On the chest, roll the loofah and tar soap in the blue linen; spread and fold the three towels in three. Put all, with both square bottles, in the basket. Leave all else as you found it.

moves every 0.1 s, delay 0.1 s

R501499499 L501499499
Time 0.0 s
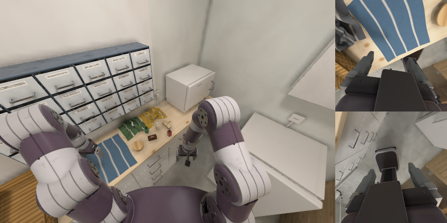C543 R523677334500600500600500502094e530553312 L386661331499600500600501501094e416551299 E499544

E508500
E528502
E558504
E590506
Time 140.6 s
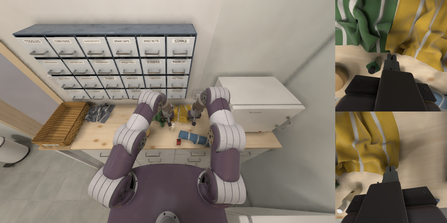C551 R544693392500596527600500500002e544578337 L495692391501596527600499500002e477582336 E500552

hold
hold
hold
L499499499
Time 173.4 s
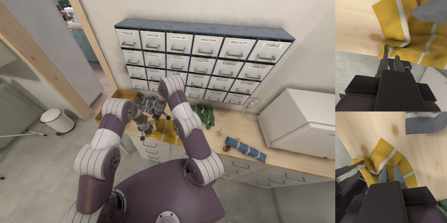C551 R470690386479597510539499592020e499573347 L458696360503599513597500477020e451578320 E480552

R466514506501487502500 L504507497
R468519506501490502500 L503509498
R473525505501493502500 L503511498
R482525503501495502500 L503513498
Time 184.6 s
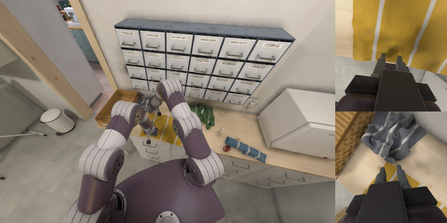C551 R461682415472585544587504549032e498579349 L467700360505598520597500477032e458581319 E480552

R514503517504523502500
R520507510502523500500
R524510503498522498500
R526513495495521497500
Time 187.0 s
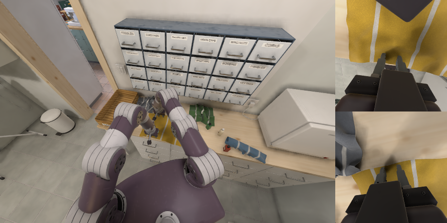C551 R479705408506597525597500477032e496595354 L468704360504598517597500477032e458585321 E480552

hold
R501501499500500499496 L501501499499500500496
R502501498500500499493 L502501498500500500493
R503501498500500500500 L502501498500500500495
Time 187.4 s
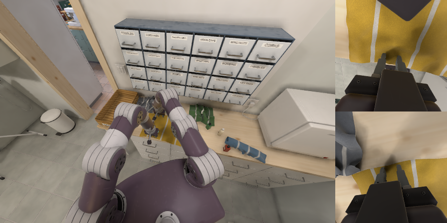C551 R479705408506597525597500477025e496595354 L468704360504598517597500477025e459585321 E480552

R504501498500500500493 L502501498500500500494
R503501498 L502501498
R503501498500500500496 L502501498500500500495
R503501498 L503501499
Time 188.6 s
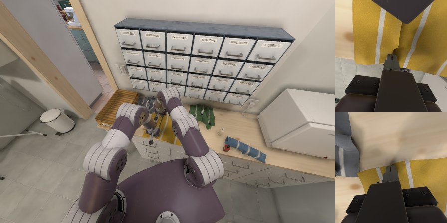C551 R482705407506597525597500477002e497594354 L471704359504599517597500477002e461585320 E480552

R502501498
R501501498500500499504 L500501498500500499504
hold
L500501499500500500500
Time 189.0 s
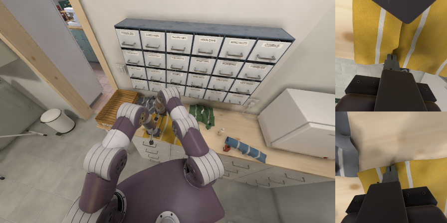C551 R482705407506596526597500477002e497594354 L471704359504598517597500477002e461585320 E480552

hold
hold
hold
hold
R502497498 L501497498
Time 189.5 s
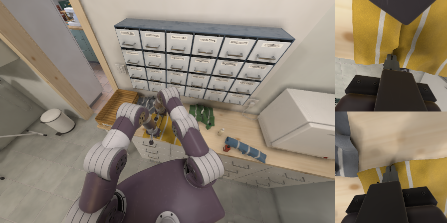C551 R482705407506596526597500477002e497594354 L471704359504599517597500477002e461585320 E480552

R503492498 L502492498
R504484498 L505484498
R506477497 L508478497
R510476495 L510476496
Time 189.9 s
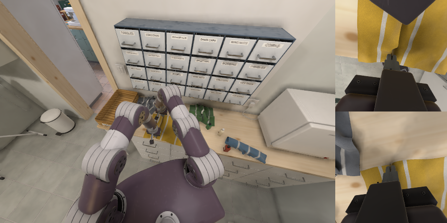C551 R484700406506596525597500477002e498590353 L473699358504598517597500477002e461582318 E480552

R512478495 L511478496
R514479496 L513479496
R517480495499501500500 L515480496
R518483494 L517484495
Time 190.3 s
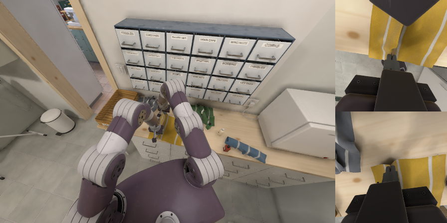C551 R490691405506596526597500477002e502581351 L478690357504598517597500477002e463574314 E480552

R520486493 L518486495
R521488493 L519488494
R522490493 L520490494
R523492493 L521493494
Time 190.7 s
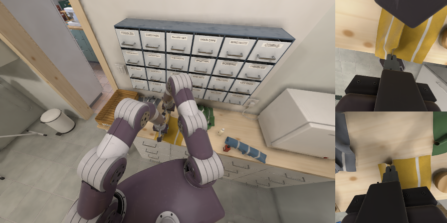C551 R500685403506597525597500477002e509572349 L487683355504598517597500477002e469570310 E480552

R524494493 L522495494
R524497493 L522498493
R524501493 L522501493
R524503493 L522503493
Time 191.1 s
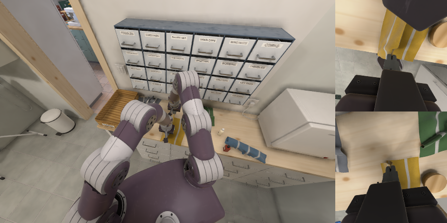C551 R511684400506597525597500477002e515569349 L497683352504599517597500477002e474570307 E480552

R523504493 L522504493
R522506493 L521507494
R520508493 L519509495
R518512494 L517512495
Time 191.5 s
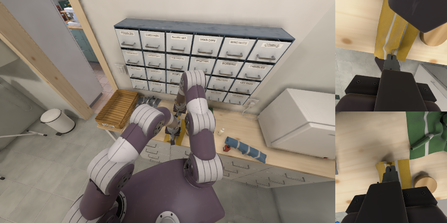C551 R520687398506597525597500477002e520569350 L506685351504599517597500477002e479573306 E480552

R517515495 L515515494
R512513497 L510513496
R507509497 L506509497
R502503498 L502504498
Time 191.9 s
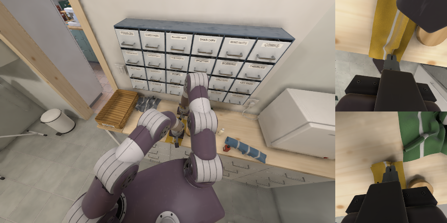C551 R526693397506597525597500477002e524573352 L511691349504599517597500477002e483579306 E480552

hold
hold
hold
R502501498 L502501498
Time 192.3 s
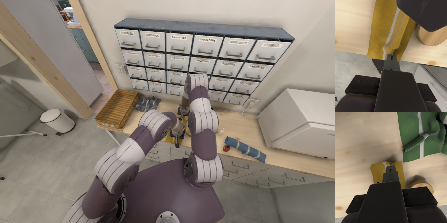C551 R527693397506597525597500477002e525574353 L512692349504598517597500477002e484580306 E480552

R504504497 L504504498
R507508496499500500500 L507509497
R510512495498500501500 L510512496
R510515495497500501500 L510514496
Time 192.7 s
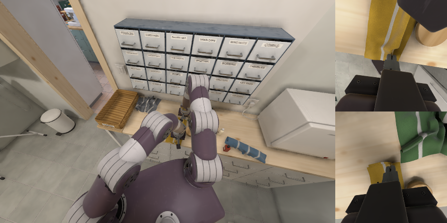C551 R529696396506597524597500477002e527576353 L514695348504599517597500477002e486582307 E480552

R509514496496500501500 L509513497
R505510497 L506511497
R502506497498500501500 L503507498
R501502497 L501502498
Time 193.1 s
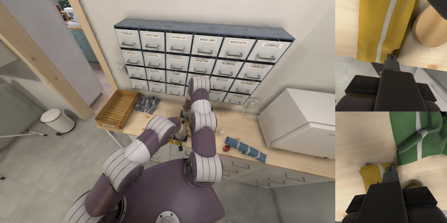C551 R532702394505598519597500477002e530580356 L518701347504599517597500477002e489588306 E480552

R500501497
hold
hold
R499500498500500500518 L499500499500500500518
hold
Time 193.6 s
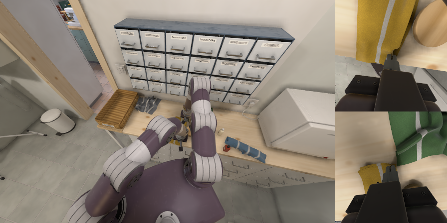C551 R533702395504598519597500477002e530581357 L518701348504598517597500477002e489589307 E480552

R499500498
hold
hold
L500499499
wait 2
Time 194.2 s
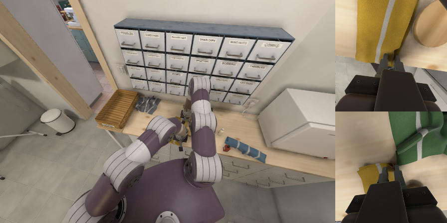C551 R533703394504598519597500477020e530581357 L518701347504598517597500477020e489589306 E480552

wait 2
R503499498 L503499498
R507498497500500499500 L507498497
R508497496 L508497497
R507494496 L507494497
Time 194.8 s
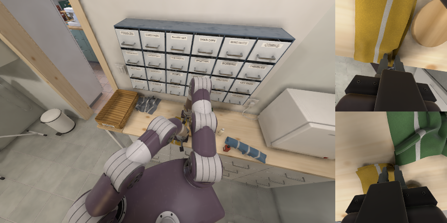C551 R534703394504598518597500477020e532581357 L520701347504598517597500477020e490589306 E480552

R505488495499500500500 L505488497
R502483496 L502483498
R499484496499500500500 L500484499
R498488497 L500487499
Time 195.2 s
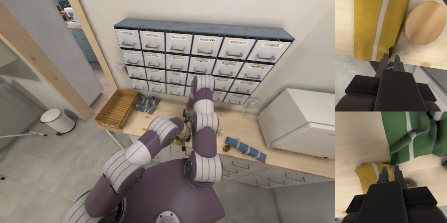C551 R537698393505598518597500477020e533577355 L522697346504598517597500477020e490586304 E480552

R499493498 L500493499
hold
hold
hold
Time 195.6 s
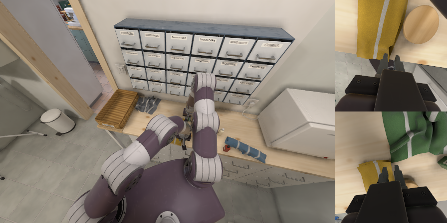C551 R537695393505598517597499477020e533574354 L522694347504598517597500477020e490584304 E480552

hold
hold
L499499498
R499499499
L499499499
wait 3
R498494497499500501500 L496495498499500500500
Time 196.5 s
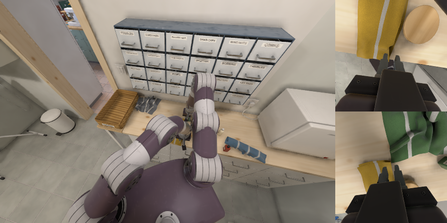C551 R537695393505598517597499477020e533574354 L522694347504598517597500477020e490584304 E480552

R496489495498500501500 L492490498498500501500
R494481492497500501500 L487484497496500501500
R493476489496500501500 L484479496495500501500
R494479490496500501500 L485481497495500501500
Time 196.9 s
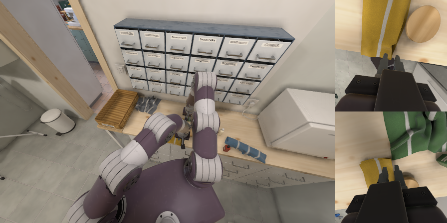C551 R535691391503599514597500477020e532571352 L519690346503599514597500477020e487580304 E480552

R496486493 L490488498
R498493496498500500500 L495494499498500501500
hold
L500499499500500500500
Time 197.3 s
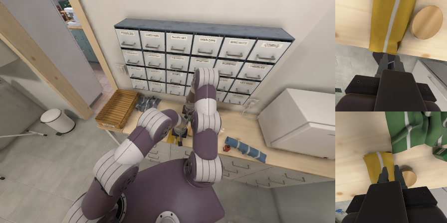C551 R534684389503599510597500477020e532566349 L515684346502600508597500477020e484576305 E480552

hold
hold
R498499498500498500500 L496499499
R497499497499495500508 L492498499
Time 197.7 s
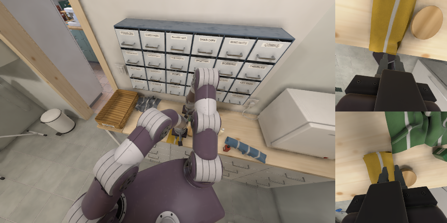C551 R534684388503599510597500477020e531566349 L515684345502600508597500477020e484576304 E480552

R494499495498491500500 L486497500
R492499493497488500509 L481497502499500500500
R491499492496486500500 L477497502
R491500493496486501506 L477497502
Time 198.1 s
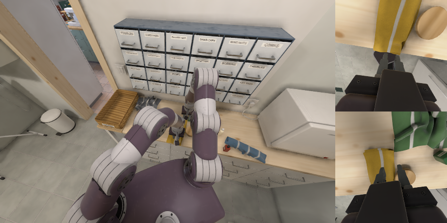C551 R532684387502600507599499489034e530566349 L509684346502600508597500477020e481574305 E480552

R492500493497486501500 L477497503
R493500492497486500506 L477497503
R493500493497487500500 L477496503
R493500493498487500506 L476497504
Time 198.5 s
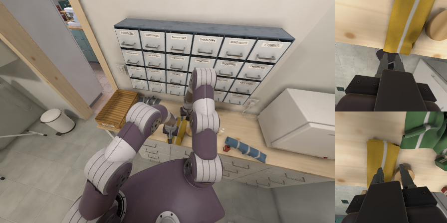C551 R528685384500600501599500514046e528566349 L498683348502600507597499477020e474571307 E480552

R493500493499486500500 L475497505
R493500494500486500505 L475497505
R493500493500486500500 L475496505
R493500492500486500504 L475496506
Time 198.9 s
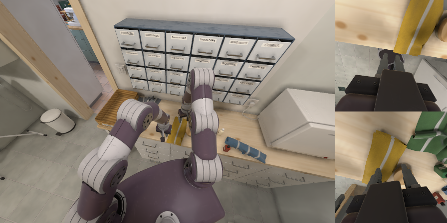C551 R525685382500600500595500532057e527566349 L488682350502600507597499477020e469569309 E480552

R493501493500486500500 L473496506
R494502493500485500505 L473497507
R494503492500485500500 L473497508
R493503493500486500505 L473496509
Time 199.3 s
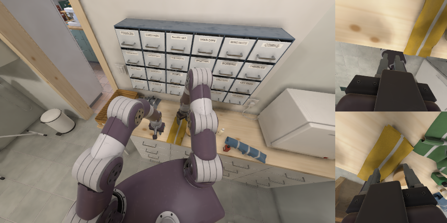C551 R523687378500600500584500554066e525566349 L476681354502600507597499477020e460568311 E480552

R493504493500486500500 L472496509
R494505492500485500505 L472496510
R494505492500485500500 L472497511501500500500
R494505493500486500505 L472497512
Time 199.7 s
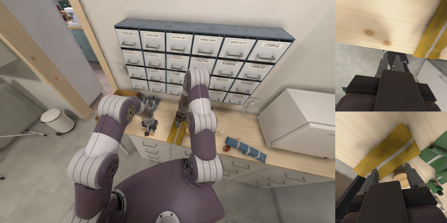C551 R520689376501600500572500570076e523567349 L465679358502600507597499477020e455567313 E480552

R495505494500487501500 L472497512
R496506494500487501505 L471497512502500500500
R496507494500487500500 L471498512
R496507495500487500500 L471498514502500500503
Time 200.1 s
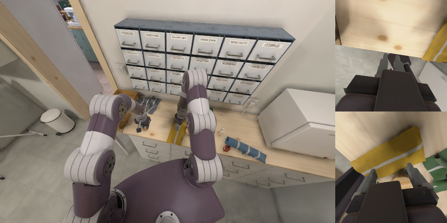C551 R518692374500600500555500583087e522568350 L453678364503600509597499477020e447568315 E480552

R497508496500488500500 L472499516
R497510496500489500500 L472500519502499500500
R497513497501490500500 L473499525504499500500
R498514497501491500504 L474499528505500500509
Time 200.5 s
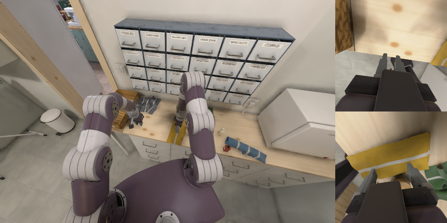C551 R517697372500600500537500593086e520573352 L439678373504599511597499477023e438573318 E480552

R499512497500493500500 L480499523505500500500
R499507498500496500500 L487499515
R500503498 L494499507502500500500
hold
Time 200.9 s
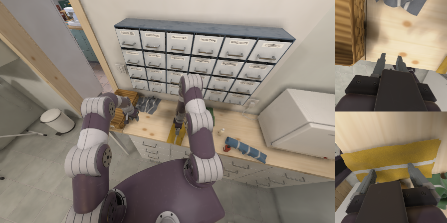C551 R517702371500600500529500596090e520576353 L431678382504599516597500477032e434577320 E480552

hold
hold
R499500500 L500499499
R499502500
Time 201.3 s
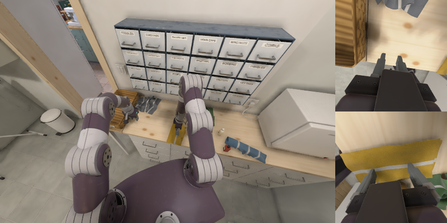C551 R517702371500600500529500596090e520576354 L431678383504598517597500477032e434577320 E480552

R500505499
R500507499
R500506499
R500503499
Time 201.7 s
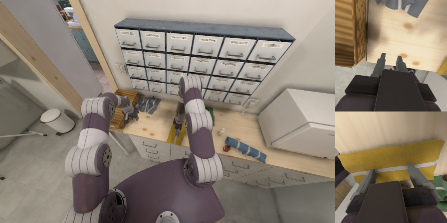C551 R517704372500600500529500596090e520578355 L431678383504598517597500477032e434577320 E480552

hold
hold
hold
R500500498
R500501499
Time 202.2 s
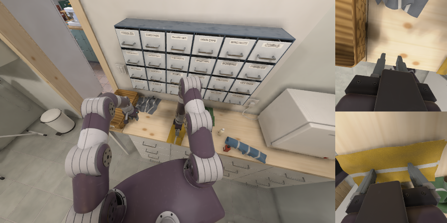C551 R517705371500600500529500596091e520579355 L431678383504598517597500477032e434577320 E480552

R500501499
hold
hold
R498501500
R496501501
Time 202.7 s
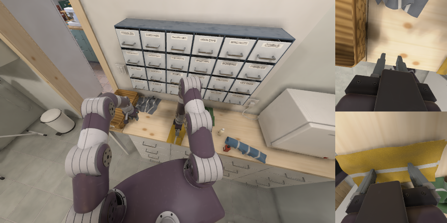C551 R517705372500600500529500596090e520580355 L431678383504598517597500477032e434577320 E480552

R493500503
R490500505
R489501506
R489501506
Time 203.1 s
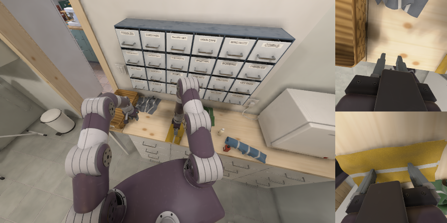C551 R513705374500600500529500596090e518580355 L431678383504598517597500477032e434577321 E480552

R492500504
R495501502
R497501501
hold
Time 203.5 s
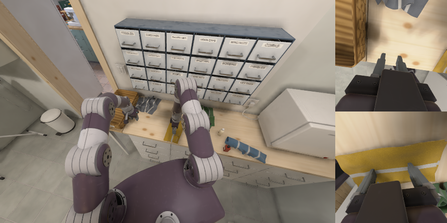C551 R511705376500600500529500596090e515581355 L431678383504598517597500477032e434577321 E480552

hold
hold
R496500502500501500500
R491500507500503501500
R485501513500507502500
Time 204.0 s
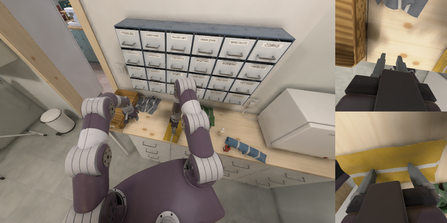C551 R508705377500600500531500595090e514581355 L431678383504598517597500477032e434577321 E480552

R481500517500510502500
R480500519501511502500
R482501518501511502500
R487500516501511502500
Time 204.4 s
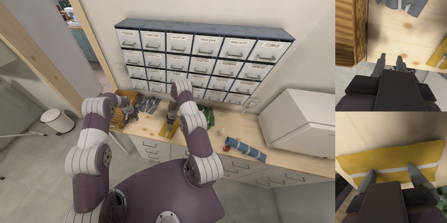C551 R501705385498600501545500589090e511584356 L431678383504598517597500477032e434577320 E480552

R493500514502510503500
R497500513502511503500
R500500512502511503500
R501500512503511503500
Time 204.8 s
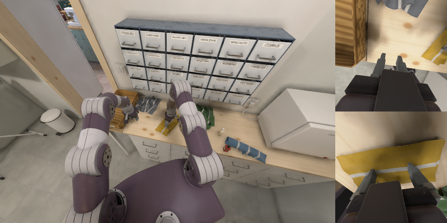C551 R499705391495600504558500582090e511586356 L431678383504598517597500477032e434577321 E480552

R501500511503511503500
R501500510503511503500
R501500510504511503500
R501500510504511504500
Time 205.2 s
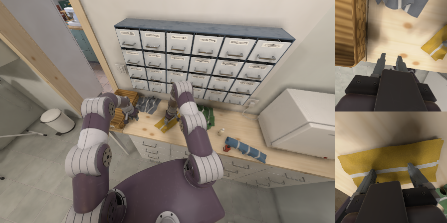C551 R499705396491599510572499570091e513587357 L431678383504598517597500477032e434577320 E480552

R501500510505511504500
R501500510505511503500
R502500510504511503500
R502500510505511503500
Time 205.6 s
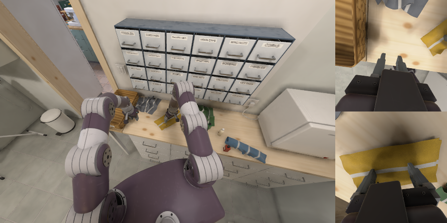C551 R499705401488598517582500557090e514587357 L431678383504598517597500477032e434577321 E480552

R502500509505510502500
R502500509505510502500
R502500510505511503500
R503500510505511502500
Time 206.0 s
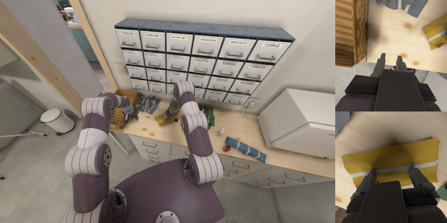C551 R500704405488596526590500543090e515588358 L431678383504598517597500477032e434577321 E480552

R503500509505510502500
R503500509505510502500
R503500510505511502500
R503500509505511501500
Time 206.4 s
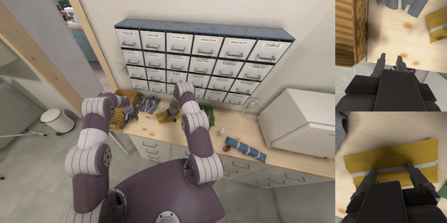C551 R501704410490594534596500528090e515589357 L431678383504598517597500477032e434577321 E480552

R504500508506510501500
R504500508506510501500
R504500508506511501500
R504500509506511500500
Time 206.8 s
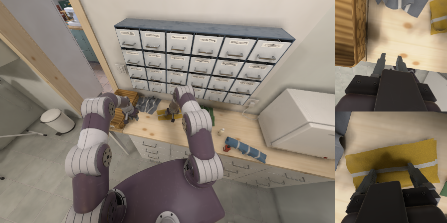C551 R503704414494590542599500513090e514592354 L431678383504598517597500477032e434577321 E480552

R505500509506511500500e498510495 Le500500501
R505501509505510500500e498511495 Le499500501
R505500509505510500500
R505500510506510499500
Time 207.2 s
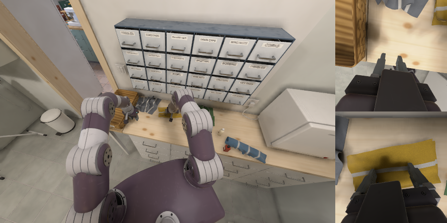C551 R505704418501587550600500497090e513595352 L431678383504598517597500477032e434576321 E480552

R505500511506511499500
R505500512505511499500
R505501513505510499500
R504501510504507499500
